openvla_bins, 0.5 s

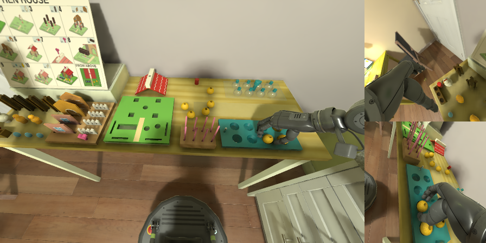R 311 57 465, 0 58 82, -78 -51 36, 39, tips 15 20 124, 24 74 126, 7 74 126, -10 41 63, -21 40 57. L -712 -57 393, 0 57 82, 99 9 -6, 96, tips 15 12 123, 21 -106 124, 4 -106 125, -13 -107 122, -28 -104 102. Base. Camera 1243, 0 -58 -82

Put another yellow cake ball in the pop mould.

106 100 111 128 127 126 111 128 127 128 128 129 128 127 130 128 128 127 129 128 127 130 128 128 128 128 128 128 255 128 128 128 128 128 128 128 128 128 128 128 128 128 128 128 128 128 128
